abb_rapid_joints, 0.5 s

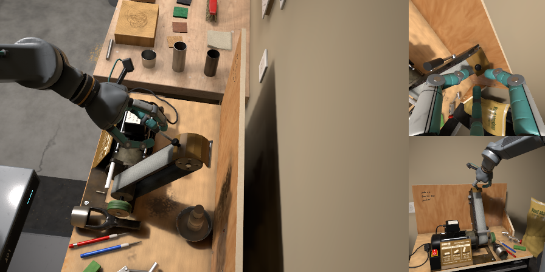R joints -27 -4 111 -52 37 106, 541 147 388, 78 0 -62, 31 -87 39, 34, tips 0 -25 147, 22 13 146, -22 12 147. Torso joints 557. Camera 604 -269 1015, 6 55 -83, 99 8 12
MoveAbsJ [-27.1,-4.0,110.9,-51.8,36.9,105.8], vmax, fine, tool0;
g_MoveTo 34.0;
Set_thumb [0.0,-25.2,146.8];
Set_index [21.6,12.5,146.5];
Set_middle [-21.6,12.3,146.7];
Set_torso [557.5];

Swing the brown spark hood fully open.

MoveAbsJ [-26.5,-3.4,111.1,-52.1,35.7,106.6], vmax, fine, tool0;
g_MoveTo 34.2;
Set_index [22.1,12.3,146.9];
Set_middle [-21.6,12.2,146.8];
